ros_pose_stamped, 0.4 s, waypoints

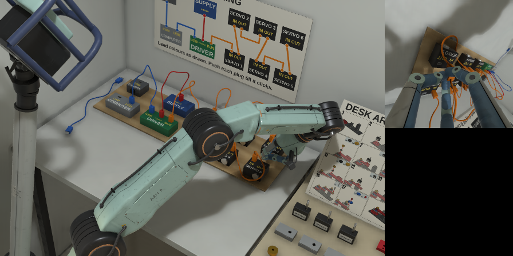R 521 -185 92, 0 58 -81, 3 81 58, 6, tips 0 -10 143, 11 -6 144, -9 -2 145. Base. Camera -607 -607 1152, 66 40 -64, 56 -83 5
pose: {position: {x: 0.5214, y: -0.1848, z: 0.0923}, orientation: {x: -0.012, y: -0.952, z: -0.307, w: 0.005}}
gripper: {position: 0.0058}
thumb: {thumb_x: 0.0000, thumb_y: -0.0104, thumb_z: 0.1429}
index: {index_x: 0.0108, index_y: -0.0062, index_z: 0.1444}
middle: {middle_x: -0.0095, middle_y: -0.0023, middle_z: 0.1445}
base: {forward: 0.0000, left: 0.0000, turn_left: 0.000}

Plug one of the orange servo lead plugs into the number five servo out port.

pose: {position: {x: 0.5219, y: -0.1831, z: 0.0853}, orientation: {x: -0.013, y: -0.952, z: -0.306, w: 0.005}}
gripper: {position: 0.0338}
thumb: {thumb_x: 0.0000, thumb_y: -0.0211, thumb_z: 0.1467}
index: {index_x: -0.0249, index_y: -0.0132, index_z: 0.1164}
middle: {middle_x: 0.0241, middle_y: -0.0120, middle_z: 0.1174}
